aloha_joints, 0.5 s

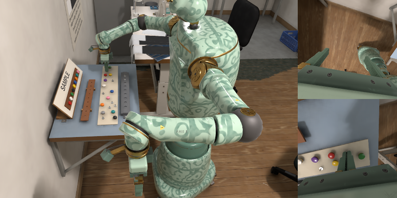R joints 72 59 -74 97 108 -103 70, 484 -347 876, -1 0 -100, -3 -100 0, 2. L joints 31 101 -20 100 137 -111 43, 365 546 1056, 0 0 -100, 0 -100 0, 110. Torso joints 315. Base. Camera 400 966 1712, -11 -76 -64, -99 12 3
[0.535, 1.769, -0.345, 1.752, 2.394, -1.944, 0.745, 1.00, 1.248, 1.029, -1.295, 1.687, 1.888, -1.789, 1.226, 0.02, 0.315, 0.000, 0.000, 0.000]

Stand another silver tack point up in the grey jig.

[0.533, 1.767, -0.342, 1.752, 2.394, -1.946, 0.747, 1.00, 1.349, 1.008, -1.359, 1.875, 2.051, -1.934, 1.510, 0.00, 0.315, 0.000, 0.000, 0.000]
